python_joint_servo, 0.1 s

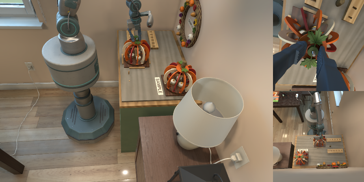R joints -12 17 130 -7 22 107, 468 80 1020, 20 -1 -98, 98 3 20, 30. Torso joints 254. Base. Camera 321 -987 1755, 10 63 -77, 99 -8 6
arm.servo_j([-0.208, 0.299, 2.264, -0.127, 0.386, 1.860])
arm.gripper.move(0.030)
torso.move(0.254)
base.move(0.000, 0.000, 0.000)

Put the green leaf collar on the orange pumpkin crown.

arm.servo_j([-0.207, 0.299, 2.264, -0.125, 0.387, 1.856])
arm.gripper.move(0.039)
